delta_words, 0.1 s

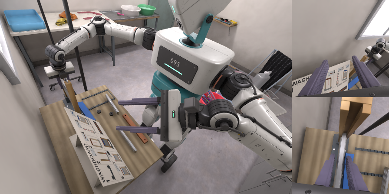R -419 617 647, -17 97 20, 78 0 63, 28. L -25 333 246, -91 38 19, -4 -52 85, 62. Base. Camera 832, 9 71 70, 99 -13 0

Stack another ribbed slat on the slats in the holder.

R up 6 L right 0 B500500500
